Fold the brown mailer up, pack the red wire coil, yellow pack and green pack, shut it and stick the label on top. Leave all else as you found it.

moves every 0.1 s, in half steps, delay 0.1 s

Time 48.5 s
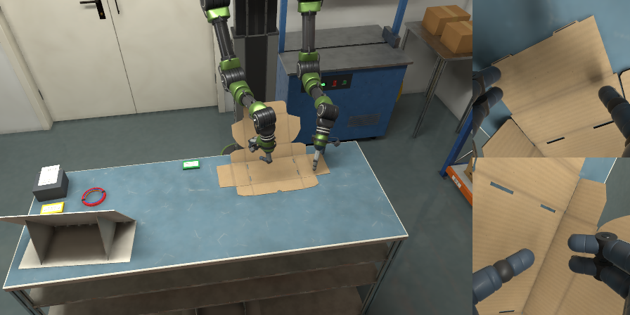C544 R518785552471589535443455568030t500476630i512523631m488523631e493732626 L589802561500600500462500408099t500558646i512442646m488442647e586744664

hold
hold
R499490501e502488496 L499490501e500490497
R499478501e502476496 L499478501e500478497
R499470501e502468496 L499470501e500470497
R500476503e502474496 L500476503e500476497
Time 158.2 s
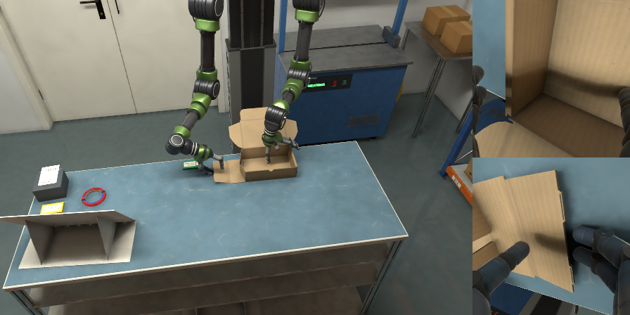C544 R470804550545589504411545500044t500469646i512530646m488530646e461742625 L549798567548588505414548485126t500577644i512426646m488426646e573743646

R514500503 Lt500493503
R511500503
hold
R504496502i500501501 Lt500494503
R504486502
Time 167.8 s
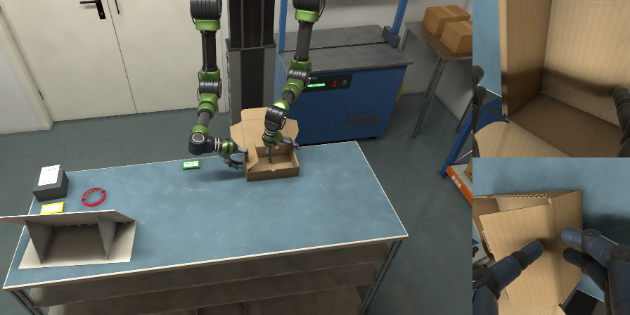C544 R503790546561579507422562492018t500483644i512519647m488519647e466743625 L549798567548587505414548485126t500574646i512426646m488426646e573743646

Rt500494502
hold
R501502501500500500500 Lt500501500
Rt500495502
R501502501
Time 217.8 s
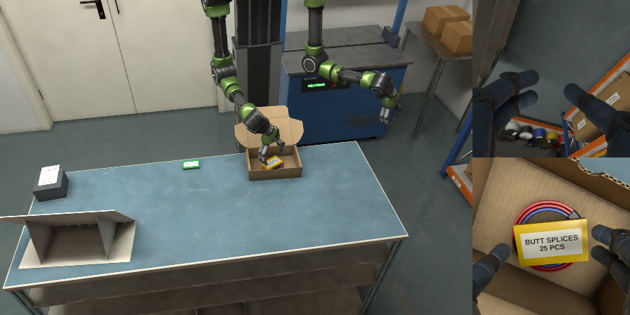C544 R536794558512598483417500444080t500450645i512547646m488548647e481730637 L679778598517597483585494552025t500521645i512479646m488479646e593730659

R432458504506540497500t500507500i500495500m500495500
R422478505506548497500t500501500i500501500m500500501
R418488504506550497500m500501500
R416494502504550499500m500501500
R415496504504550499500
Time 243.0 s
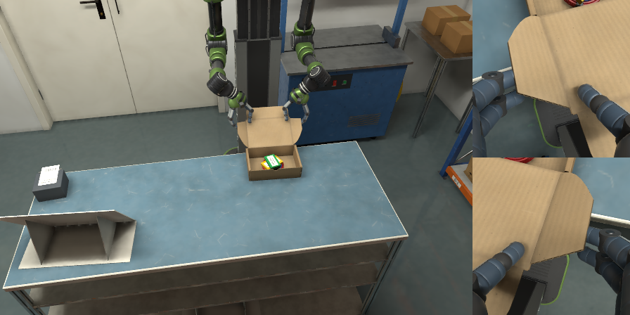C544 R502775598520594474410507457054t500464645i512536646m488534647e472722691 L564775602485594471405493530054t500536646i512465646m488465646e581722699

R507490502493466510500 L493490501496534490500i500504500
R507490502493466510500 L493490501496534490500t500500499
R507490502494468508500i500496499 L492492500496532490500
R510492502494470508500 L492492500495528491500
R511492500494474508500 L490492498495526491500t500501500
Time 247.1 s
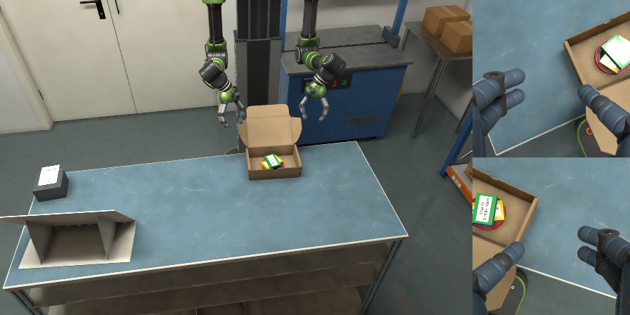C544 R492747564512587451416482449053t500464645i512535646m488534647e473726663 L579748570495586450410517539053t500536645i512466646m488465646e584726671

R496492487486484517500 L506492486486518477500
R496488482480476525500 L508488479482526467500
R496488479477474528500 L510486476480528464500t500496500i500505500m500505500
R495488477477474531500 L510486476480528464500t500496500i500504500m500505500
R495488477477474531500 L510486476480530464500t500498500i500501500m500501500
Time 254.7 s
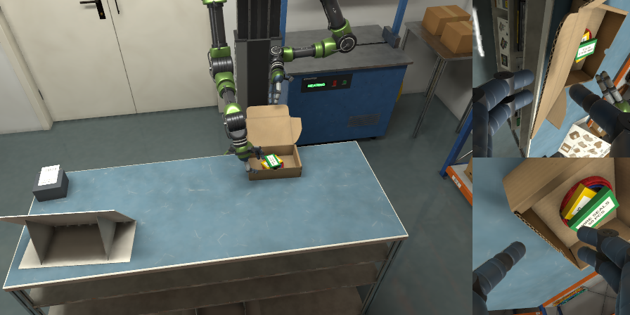C544 R518787539551585514532466589052t500465645i512534647m488534647e480719630 L542762620487580441519444420036t500527646i512474647m488474647e630713680

R498532518 L493530479
R497530517 L493528481
R498522513 L496520487
hold
hold
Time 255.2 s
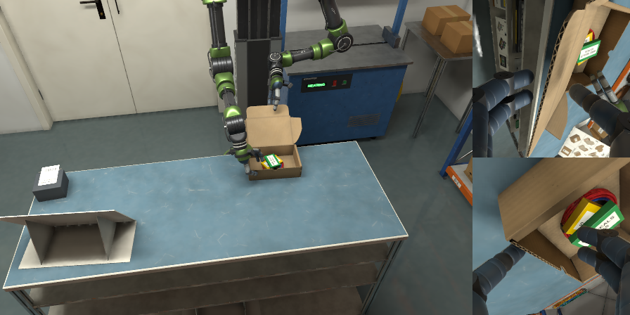C544 R518793542551585514532466589052t500465645i512534647m488534647e480719632 L540768616487580441519444420036t500527646i512474647m488474647e626715684

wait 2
Lt500495500i500505500m500505500
hold
Lt500495500i500505500m500505500
Lt500495500i500505500m500505500
Lt500495500i500505500m500505500
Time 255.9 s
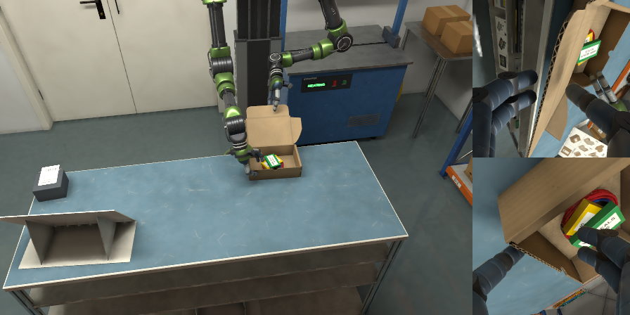C544 R518793542551585514532466589052t500465645i512534647m488534647e480719632 L540768616487580441519444420027t500523646i512478647m488478647e626715684

Lt500495500i500505500m500505500
Lt500495500i500505500m500505500
Lt500495500i500505500m500505500
Lt500495500i500505500m500505500
Lt500495500i500506500m500505500
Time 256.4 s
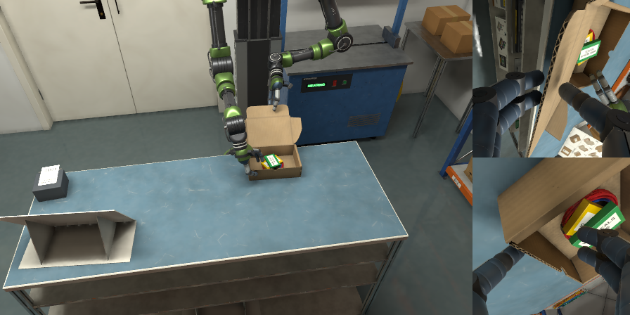C544 R518793542551585514532466589052t500465645i512534647m488534647e480719632 L540768616487580441519444420013t500516646i512485647m488485647e626715684

Lt500495500i500506500m500505500
Lt500495500i500506500m500505500
Lt500497500i500506500m500503500
Lt500494497i500504498m500505498
Lt500483491i500512494m500515493
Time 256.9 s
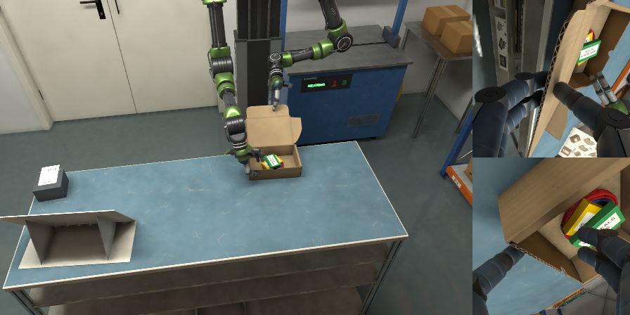C544 R518793542551585514532466589052t500465645i512534647m488534647e480719632 L540768616487580441519444420002t500510646i512493647m488489648e626715684

Lt500474483i500519488m500523487
Lt500473482i500520488m500524486
Lt500473483i500521488m500525486
Lt500474484m500525487
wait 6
L500504506508500500500
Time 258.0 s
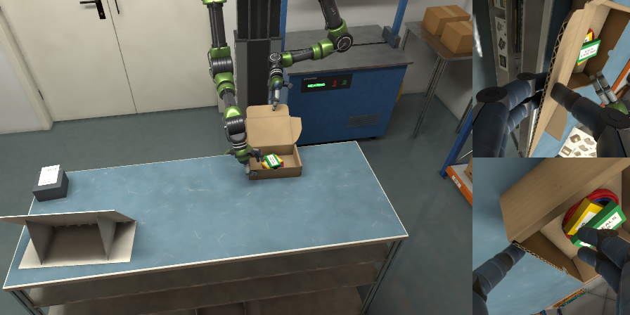C544 R518793542551585514532466589052t500465645i512534647m488534647e480719632 L540768616487580441519443420000t500507644i512495645m488491646e626715684

L500510508516500502500
L500516511523500503500
L500520511527500502500
L500520506532500502500t500475485i500520489m500526486
L500516500541500502500
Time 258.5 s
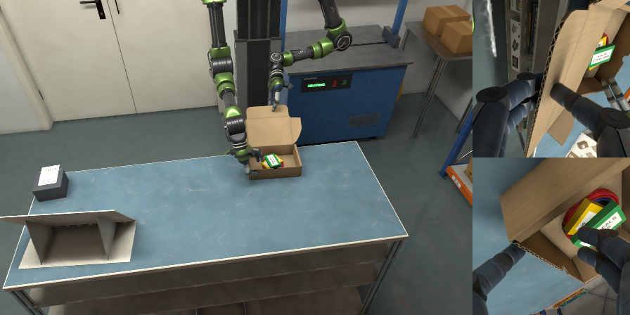C544 R518793542551585514532466589052t500465645i512534647m488534647e480719632 L540771618486586451519454413000t500507643i512495646m488490647e625715687

L500514494545500504500
L500512492547500505500
L500510489547498505500i500522487m500528484
L500508486547498505500
L499504482548498504500
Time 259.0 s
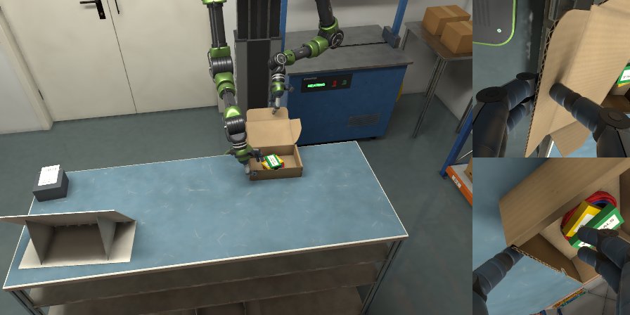C544 R518793542551585514532466589052t500465645i512534647m488534647e480719632 L541774617484596479520482404000t500507643i512494646m488489647e617717696

L500504480547500502500
L500506480547500502500
L502506482547500502500t500476486m500529483
L500506483548500504500
L500508483548498504500
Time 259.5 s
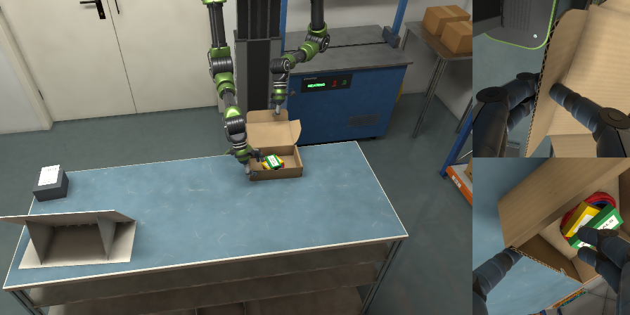C544 R518793542551585514532466589053t500464646i512534647m488534647e480719632 L541775614482598510520514403000t500506643i512494646m488490647e600722695

L502510482548498504500
L502512482548498504500
Rt500501500 L502512482549500502500
L502514482549500502500
L500514480549500502500
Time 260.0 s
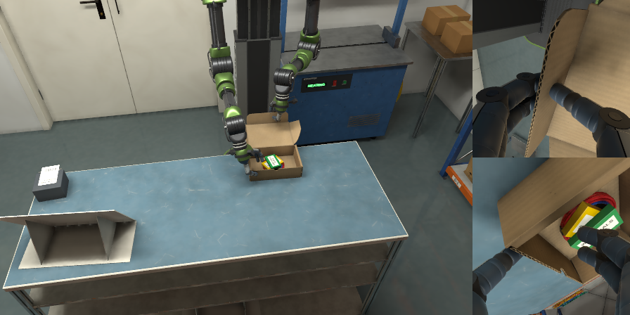C544 R518793542551585514532466589053t500464646i512534647m488534647e480719632 L541776611480589542519545413000t500506643i512494646m488490647e588725682

Rt500502500 L500514480549498502500
L502514482548498501500
L502516482548498501500t500477487
L502520484542498501500
L502526487538500502500
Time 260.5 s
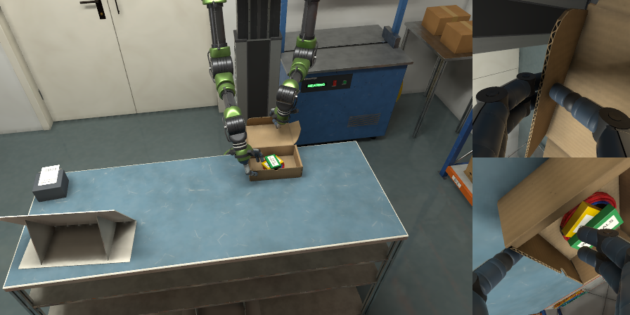C544 R518793542551585514532466589052t500465646i512534647m488534647e480719632 L541779607478569569518572433000t500506643i512494646m488490647e580725664

L502530490534500501500
L502528490528500501500
L502498493506498497500
L500464497480498497500
L500436500460498496500
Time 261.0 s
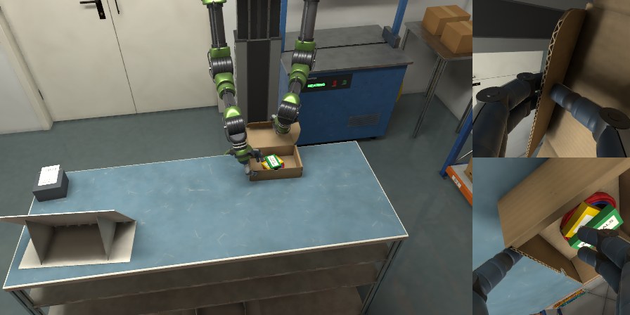C544 R518794542551585514532466589052t500465646i512534647m488534647e480719632 L541782605477556580517583447000t500506643i512494646m488490647e576723651

L499422501455500496500
L500418489463500496500
L501416472477500497500
Rt500502499 L502416456487500498500
L503418448
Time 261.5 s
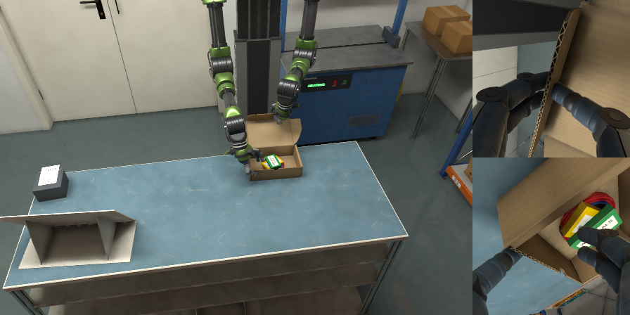C544 R518793542551585514532466589053t500464646i512534647m488534647e480719632 L541768602479574564518567428000t500507644i512495646m488491646e579725661

Rt500502499 L504430435
R500498503t500502500 L504440424
L507450415
L506456411503498500500i500520489
L506470411506498500500
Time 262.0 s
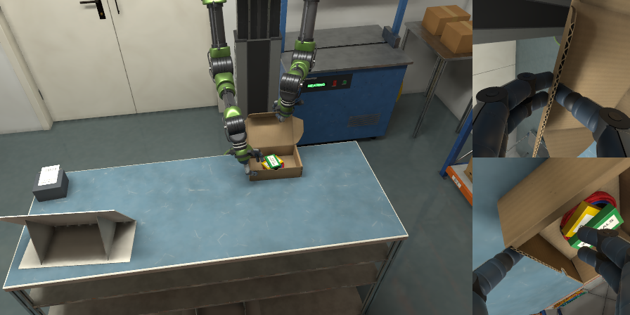C544 R518793542551585514532466589052t500465645i512534647m488534647e480719632 L542755587479575563518566427000t500508644i512495645m488492646e576722648

L506486411506500500500
L506496414507500499500
R500498503t500501500 L506502414507500499500
L506510419506500500500
L506518422506500500500
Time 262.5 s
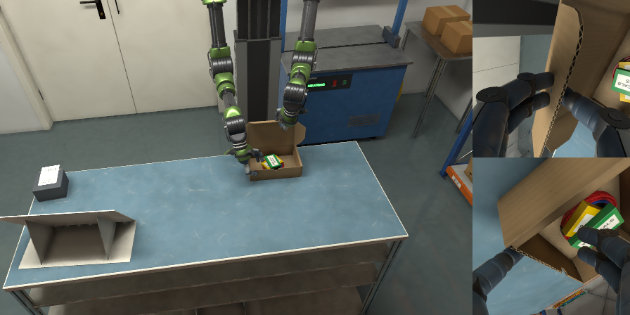C544 R518793542551585514532466589052t500465645i512534647m488534647e480719633 L544752569479571567518570431000t500509645i512495645m488494645e572714629

L504526427504500502500t500474484i500519490m500524486
L503528436503498500500
L499514482494498500500
L495496535487498498500
L491482580480500497500
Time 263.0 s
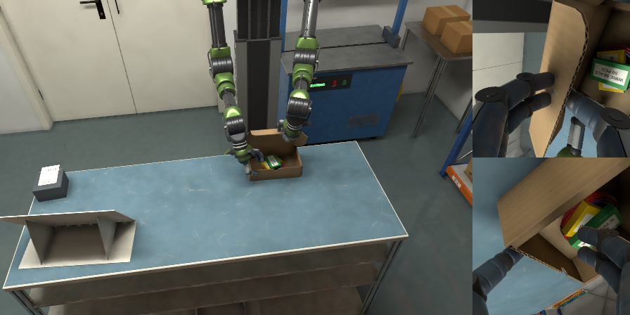C544 R518794542551585514532466589052t500465645i512534647m488534647e480719633 L545755557478569569518573434000t500510645i512495645m488494645e571703614

L491476597480500497500t500472483m500523487
L493482576
Rt500500501 L496490545
Rt500501500 L498498518497500500500
Rt500501500 L500500506
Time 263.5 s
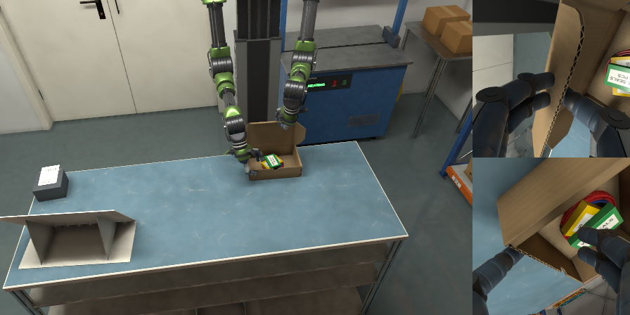C544 R518793542551585514532466589052t500465646i512534647m488534647e479720633 L543751570479575562518566427000t500509645i512496645m488494645e573714630

Rt500500499
Rt500499500
hold
R500496503 Lt500485493i500509496m500512494
R501492499 Lt500499500i500501500m500501500
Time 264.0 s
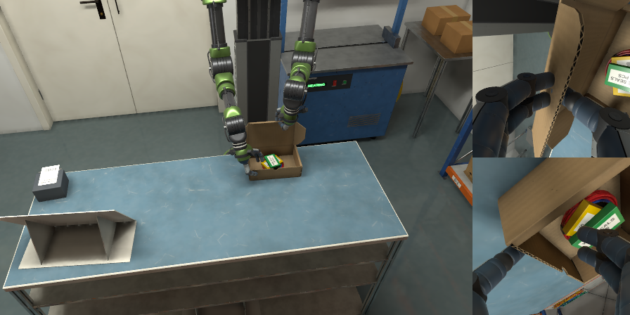C544 R518793542551585514532466589052t500465646i512534647m488534647e479720633 L543751570479575562518566427000t500509645i512496645m488494645e573715631

R502490496 Lt500502500i500499500m500499500
R502486493 Lt500503500i500498500m500498500
R500486494 Lt500503499i500496499m500497499
R500486494 Lt500507499i500490500m500491500
R500486494 L500494494t500516500i500479501m500479501
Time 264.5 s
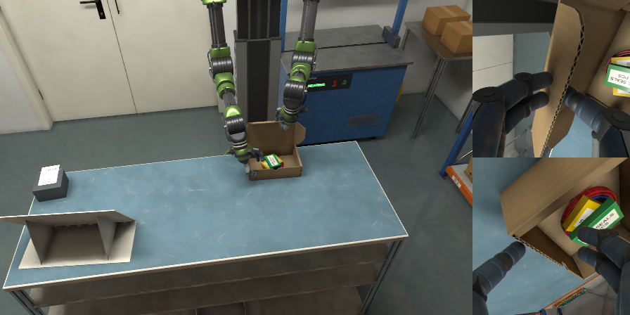C544 R518792541551585514532466589052t500465646i512534647m488534647e480719632 L543752570479575562518566427004t500513645i512492645m488491645e573715631

R500486494 L502484479t500521501i500475502m500476502
R500486494 L504474463m500482501
R500486494 L504468452t500510500
R502488496 L502472459
L502480473
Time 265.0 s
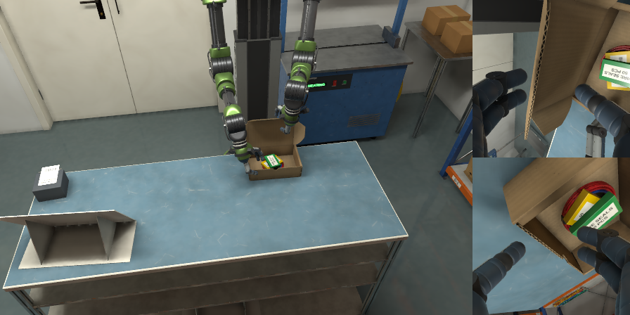C544 R518789539551585514532466589052t500465646i512534647m488534647e480719631 L544748564479575562518566427050t500534646i512467646m488467646e572712626

hold
hold
hold
hold
hold
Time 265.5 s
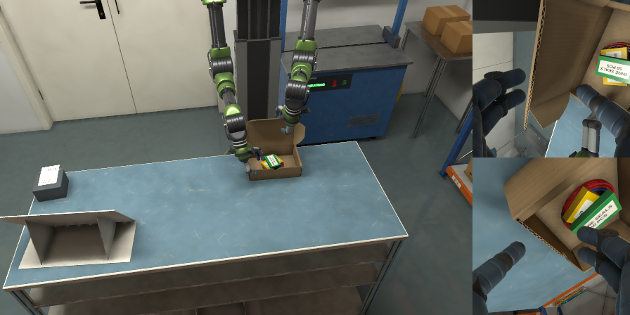C544 R518788539551585514532466589052t500465646i512534647m488534647e480719631 L544746562479575562518565427052t500535646i512466646m488466646e572710623

hold
R481472507 L545494501
R464444515497502500500 L590490502497498500500
R450422523494504500500 L620490512489492503500
R447414529492504500500 L620496527479486504500
R447414534492504500500 L595504542469478508500
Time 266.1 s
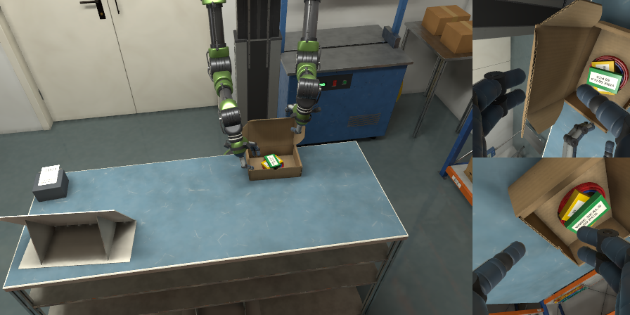C544 R512780541551585512533468589052t500465646i512534647m488534647e478720635 L557745561477577559520563425052t500535646i512466646m488466646e576711624

R447416540490504498500 L570510550463476508500
R447420546490506498500 L544514552460474510500
R449424551487506498500 L531516553459474509500
R455430563487508498500 L524518551459472509500
R462438576484508498500 L521518554459472509500
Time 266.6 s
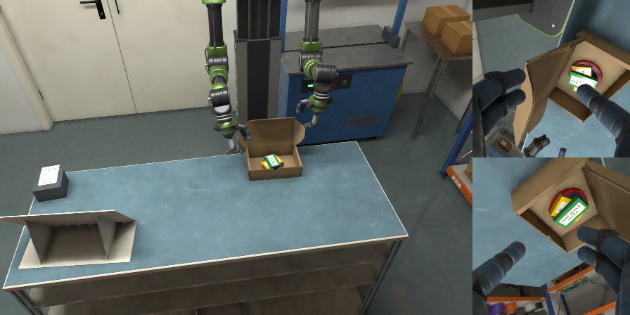C544 R502764549552585503536475590052t500465646i512534647m488534647e475724647 L569748570464587532530543415052t500535646i512466646m488466646e583721645

R468450586483508500500 L519520554460472510500
R474462594483508500500 L517520556460472510500
R479474600483508500500 L516520554460472510500
R482486603483508500500 L514520553459472509500
R486496604483508500500 L514520553459472509500
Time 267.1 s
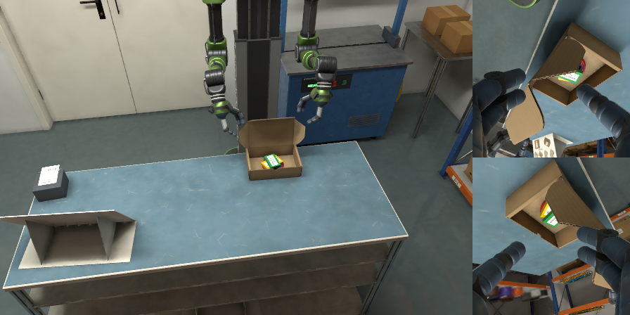C544 R496755566552585489542486590052t500465646i512534647m488534647e473726669 L573752580454589498545522413052t500535646i512466646m488466646e583726675

R491504600483508500500 L513518551459474509500
R496504573 L509512538470480506500
R498502541
R500500514497500500500 L501502507
hold
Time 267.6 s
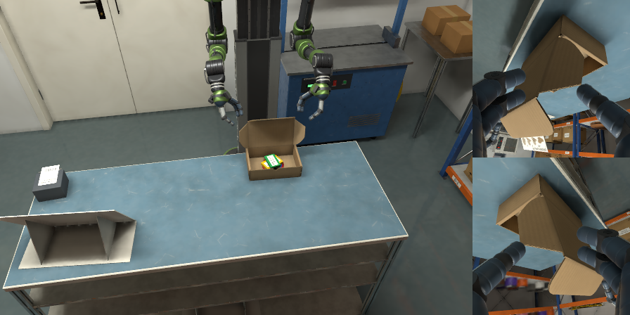C544 R494755582551583480545494589052t500465646i512534647m488534647e473722693 L575755587452583473557506418052t500535646i512466646m488466646e580722700

hold
hold
hold
hold
R500500506
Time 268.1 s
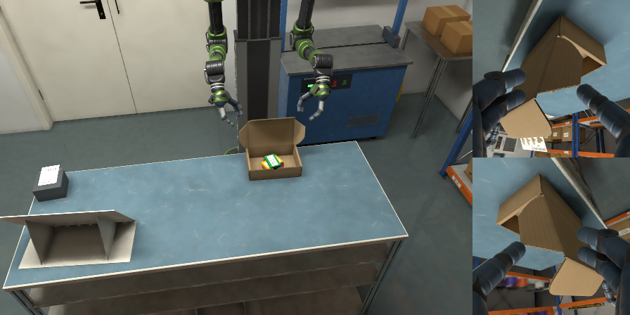C544 R494755581551583480545494589052t500465646i512534647m488534647e473721694 L575755587452583473557506418052t500535646i512466646m488466646e580722701

hold
hold
hold
R507512502497500500500 L492512500497500500500
R516526499494500500500 L486524500
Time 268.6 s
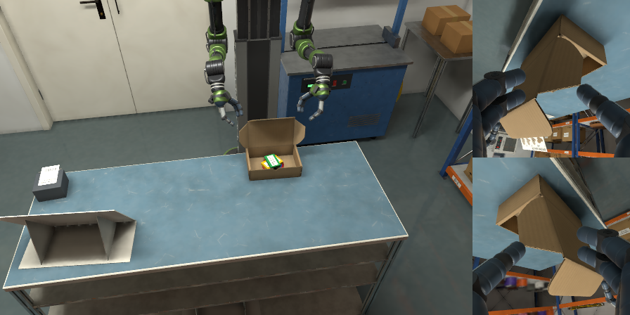C544 R494755582551583480545494589052t500465646i512534647m488534647e473721694 L575755587452583473557506418052t500535646i512466646m488466646e580722701

R521536496 L479536498494498500500
R523538495494498500500 L479540498494498500500
R523538495494498500500 L476542498493498501500
R523538495492498500500 L477538497494498500500
R521526493 L479526495
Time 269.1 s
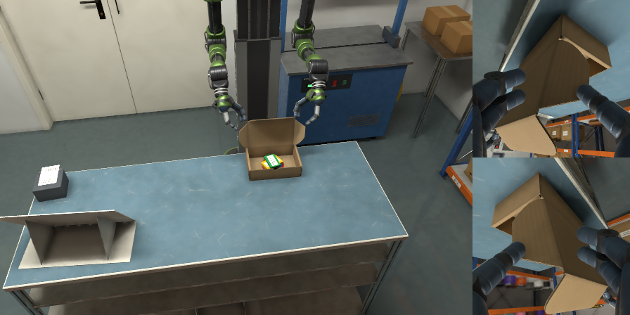C544 R498763581552583477544497590052t500465646i512534647m488534647e471721695 L571762586452582469558503418052t500535646i512466646m488466646e581721703

R519514493 L483514491
R516502490 L486502488
R514498489 L488498487
R514498489 L485498487
R516496490 L485498487
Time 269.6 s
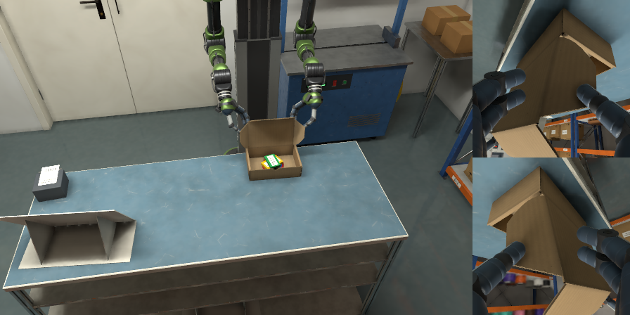C544 R502765579552582475544499590052t500465646i512534647m488534647e470721694 L567765584453582468558502419052t500535646i512466646m488466646e583721702

R517498492 L485498490
R519496493 L483496491
R520498495 L483496491
R520498495t500501500 L482498490
R520498495 L480498491
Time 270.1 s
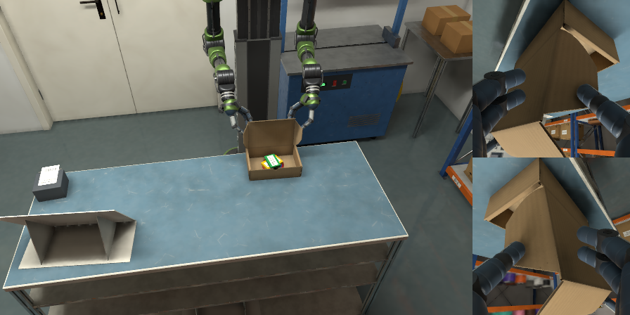C544 R506765577552582475544499590053t500464646i512534647m488534647e469722691 L564764582453582468558502419052t500535645i512466646m488466646e585722700

R521498496 L480498494
R521498496 L480498494
R520498495503500500500t500501499 L482498493t500499500
R514498489508500500500 L488498487507500502500
R509498480517500500500 L493498479517500503500
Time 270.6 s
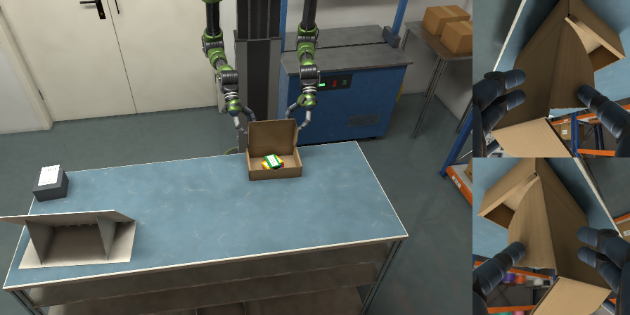C544 R510765576552582476544499590053t500464645i512534647m488534647e468723689 L561764580453582468558502419052t500536645i512466646m488466646e586723698

R505500473523500500500 L498500472523500503500
R505500468527500499500t500502500 L501500469527502505500
R505502468527500499500 L502504468527502505500
R503502469528498501500 L503504469527500505500t500498500
R503504472528498501500 L502506470527500505500
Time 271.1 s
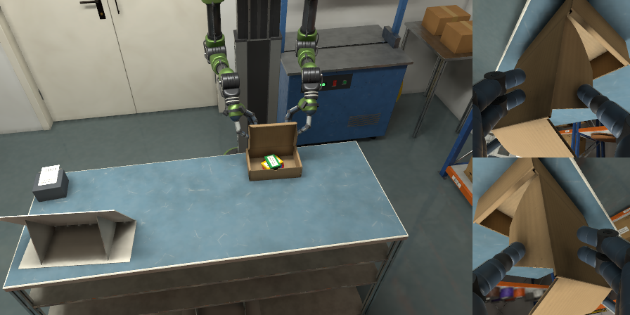C544 R511765570552585489545484588052t500465645i512534647m488534647e471725677 L560765574450585481558516420052t500536645i512466646m488466646e585725686

R502504473528500501500 L502506473527500505500
R502508473526502498500t500501501 L502508473525500506500
R502510473524502493500 L502510473524498510500
R502512473523504492500 L502510473522496512500
R502512473523504492500 L503510475521496513500
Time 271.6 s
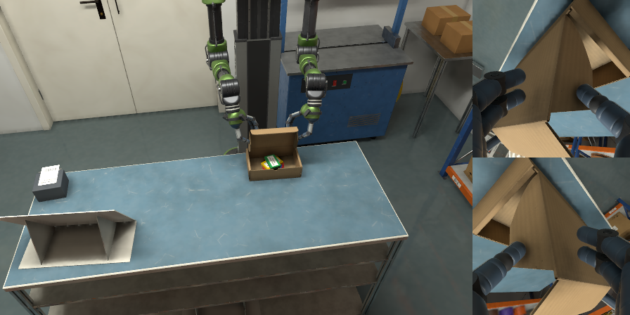C544 R511766564553585504545468583052t500465646i512534647m488534647e474726662 L561766568446584496557533425052t500535645i512466646m488466646e583726671

R502512476523506492500 L503512475520496512500
R502514476521506491500 L502514476520494512500
R500514477521506491500 L502516476520494512500
R500516477521506491500 L503516477520494512500
R500516477521506491500 L502516479520492512500
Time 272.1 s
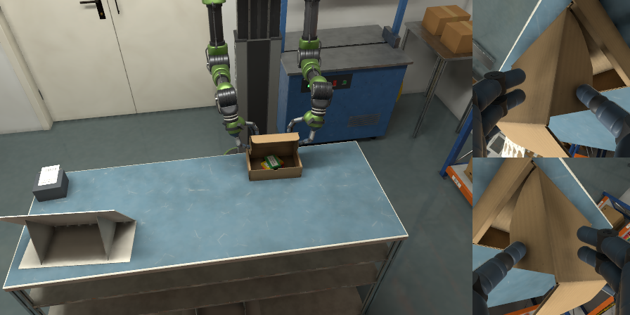C544 R511769559559579515546452575052t500465646i512534647m488534647e475725651 L561769563439579505557548433051t500535645i512466646m488466646e584725659

R502518479520508492500 L503516480520492512500
R502518479520510492500 L503518480518490513500
R502518482520510492500 L503518480518490513500
R502518482519510490500 L502520482518490513500
R500520483519510490500t500500499 L500520483518490513500
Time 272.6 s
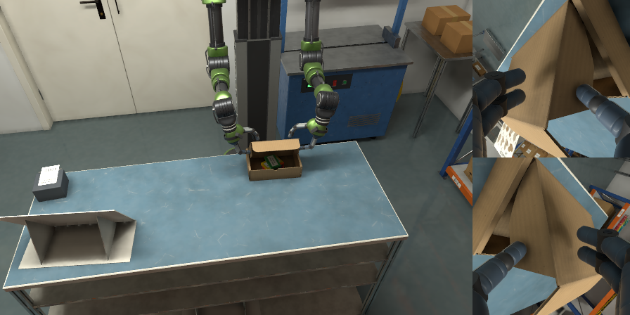C544 R512773555565573522547439564052t500465646i512534647m488534647e476722641 L562773559432572512556561444051t500535645i512466646m488466646e585723650

R500522483520512492500 L502522484518488510500
R500522483520512492500 L502522484518488510500t500500499
R500522486520512492500 L502524484518488510500t500501500
R500522486519512493500 L500524486518488510500
R502524487520512495500 L502524487520488509500
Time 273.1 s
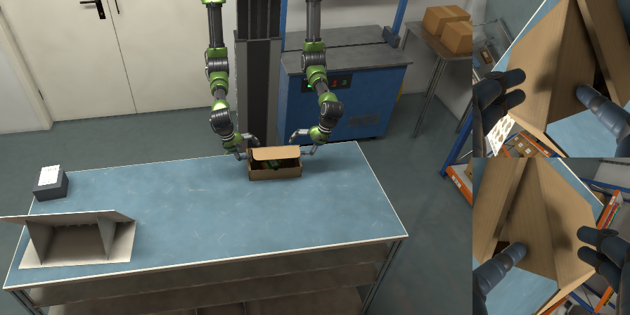C544 R512777551571565526547428551052t500465645i512534647m488534647e475720632 L562777555426565515554572457052t500535645i512466646m488466646e586720641

R500522489518512496500t500500501 L500522489518488507500
R502516493514508497500 L502516493t500499500
R500508497
hold
hold
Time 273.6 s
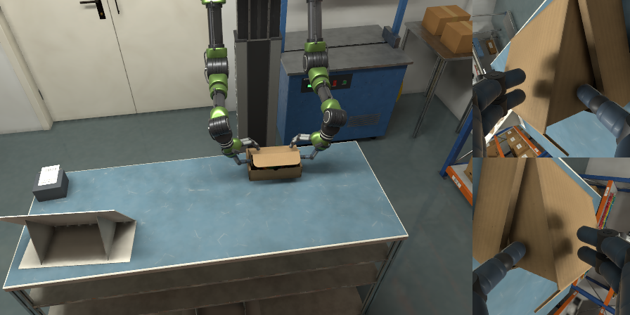C544 R512781549574561528548422540052t500465646i512534647m488534647e475717626 L562781553422560516554578468052t500535645i512466646m488466646e588717635

hold
hold
R490484498494494503500 Lt500499501
R480468494487488507500
R479460492479478512500
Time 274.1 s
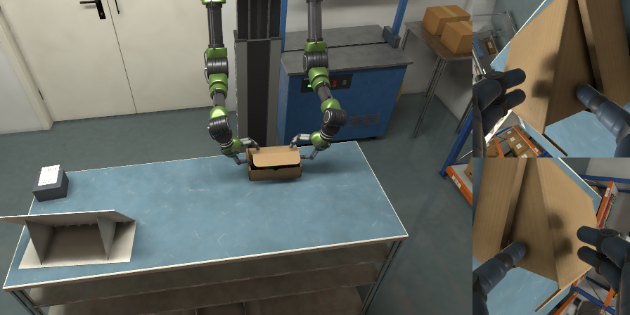C544 R511780549573562529548423542052t500465646i512534647m488534647e475717626 L562781553422561516554578468051t500535646i512466646m488466646e588717635

R485464493473472515500
R493472496470470518500
R496476496470468518500 Lt500501499
R499478496468468519500
R499478496468468519500
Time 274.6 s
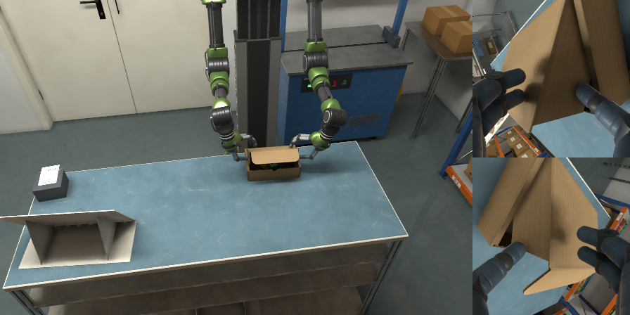C544 R508774547560575529546439564052t500465646i512534647m488534647e476718629 L562781553422561516554578468051t500535646i512466646m488466646e588717635

R499480496468468519500
R500480497470470518500
R500480497470470518500
R502478496468470519500
R503478497468468519500
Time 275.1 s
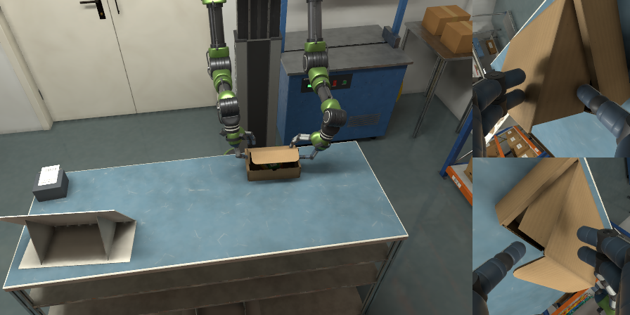C544 R508770546543587522536460584052t500465646i512534647m488534647e478720633 L562781553422560516554578468052t500535645i512466646m488466646e588717635

R504478499468468519500
R506474500468468519500
R513472502470472518500
R535468505476480512500
R562472510483490505500
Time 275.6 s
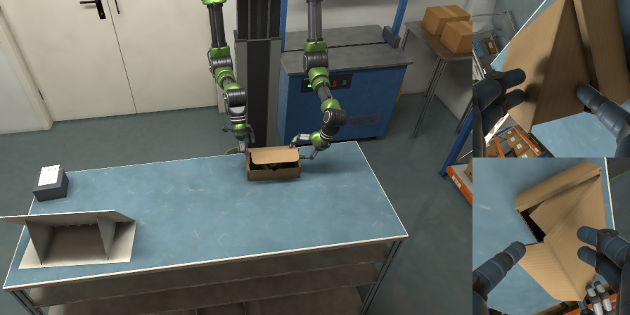C544 R509766545527596510520484597052t500465646i512534647m488534647e479722640 L562781553422560516554578468052t500535645i512466646m488466646e588717634

R583482512
R595494509497498500500
R598512503503500500500
R595526498508500500500
R579546490518500502500
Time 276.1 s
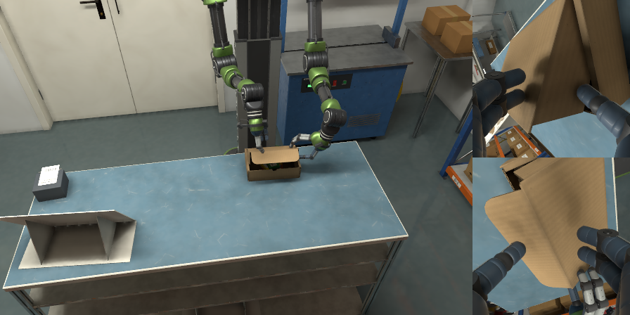C544 R526764546525597507517489598052t500465646i512534647m488534647e483722640 L562781553422561516554578468052t500535645i512466646m488466646e588717634

R561556483524500502500 L500494506
R536546485521500502500 L505478520499494496500
L510462540495490489500
R504508502504500499500 L506464561491482479500
L497478572488476470500
